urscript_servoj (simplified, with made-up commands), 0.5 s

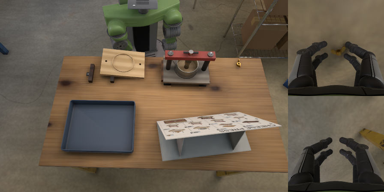R joints 87 -24 85 52 119 150 1, 104 -586 290, 1 0 -100, 86 52 1, 17, tips 18 -17 147, 18 17 147, -18 17 147, -18 -17 147. L joints 0 -1 23 64 154 103 5, 475 171 37, 0 -10 -99, 79 60 -6, 46, tips 18 31 147, 18 -31 147, -18 -31 147, -18 31 146. Torso joints 72. Base. Camera 1070 -230 1790, -41 8 -91, 23 97 -2
right: servoj([1.5137, -0.4208, 1.4817, 0.9154, 2.0729, 2.6139, 0.0124])
right: rq_move(220)
right: set_thumb([0.018, -0.017, 0.147])
right: set_index([0.018, 0.017, 0.147])
right: set_middle([-0.018, 0.017, 0.147])
right: set_ring([-0.018, -0.017, 0.147])
left: servoj([-0.0026, -0.0202, 0.4005, 1.1096, 2.6856, 1.7920, 0.0874])
left: rq_move(162)
left: set_thumb([0.018, 0.031, 0.147])
left: set_index([0.018, -0.031, 0.147])
left: set_middle([-0.018, -0.031, 0.147])
left: set_ring([-0.018, 0.031, 0.146])
set_torso([0.072])
set_base([0.000, 0.000, 0.0000])

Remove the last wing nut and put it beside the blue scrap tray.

right: set_index([0.018, 0.016, 0.147])
right: set_middle([-0.018, 0.018, 0.147])
left: servoj([-0.0033, 0.0061, 0.3614, 1.0745, 2.7154, 1.7268, 0.1135])
left: rq_move(163)
left: set_thumb([0.018, 0.030, 0.146])
left: set_index([0.018, -0.031, 0.146])
left: set_middle([-0.018, -0.031, 0.146])
set_base([0.000, 0.000, -0.0001])
